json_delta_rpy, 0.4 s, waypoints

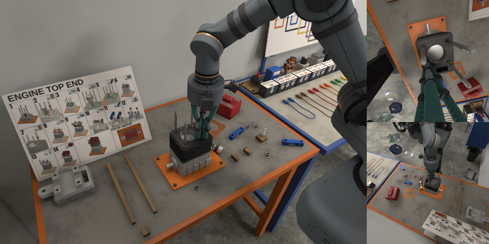R 483 201 165, 0 -1 -100, 86 50 -1, 10. Base. Camera 34 542 684, 65 -39 -65, -50 -87 2

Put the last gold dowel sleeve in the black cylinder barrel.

{"arm": {"position": {"x": 0.0, "y": 0.0, "z": -3.9}, "rotation": {"roll": 0.0, "pitch": -0.1, "yaw": 0.0}, "grip": 0.00}}
